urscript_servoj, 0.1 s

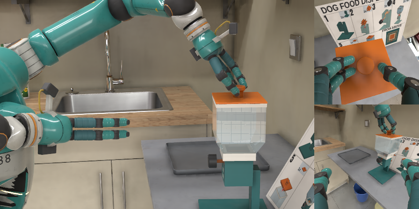R joints 29 14 6 135 74 -82 68, 387 -46 283, 35 92 -17, 94 -34 8, 126, tips 0 -75 146, 12 74 147, -12 74 147. L joints 119 62 -97 87 -89 64 -37, 623 208 324, 57 1 -82, 3 -100 1, 40, tips 0 29 146, 12 -30 147, -12 -27 146. Torso joints 488. Base. Camera 810 -849 529, -33 92 -22, 94 34 -2
servoj([0.5041, 0.2446, 0.1134, 2.3492, 1.2904, -1.4317, 1.1788]) # right
rq_move(0) # right
set_thumb([0.000, -0.075, 0.146]) # right
set_index([0.012, 0.074, 0.147]) # right
set_middle([-0.012, 0.074, 0.147]) # right
servoj([2.0712, 1.0892, -1.6954, 1.5205, -1.5619, 1.1207, -0.6389]) # left
rq_move(174) # left
set_thumb([0.000, 0.029, 0.146]) # left
set_index([0.012, -0.030, 0.147]) # left
set_middle([-0.012, -0.027, 0.146]) # left
set_torso([0.488])
set_base([0.000, 0.000, 0.0000])

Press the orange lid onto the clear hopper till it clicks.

rq_move(167) # left
set_thumb([0.000, 0.030, 0.146]) # left
set_middle([-0.012, -0.030, 0.147]) # left
set_base([0.000, 0.000, 0.0002])
